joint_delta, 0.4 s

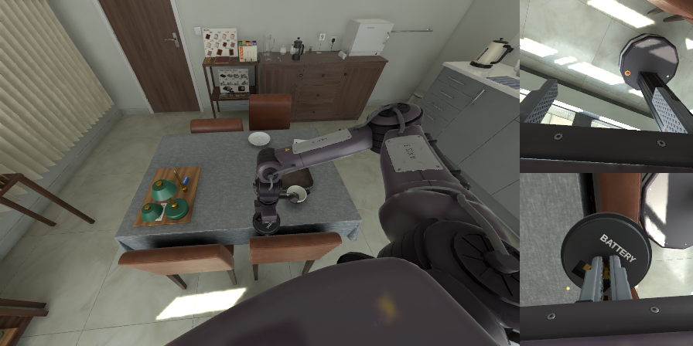R joints 89 48 -114 114 -67 -11 -95, 392 -192 192, 0 0 -100, -94 35 0, 7. L joints 24 145 -7 119 -84 55 106, 292 414 578, 0 0 -100, 0 -100 0, 110. Torso joints 852. Base. Head -26 49. Camera 126 -34 808, 59 -29 -75, -43 -90 0

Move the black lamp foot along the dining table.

R503501501503497502501493 L501500500501500500501500 B548617475
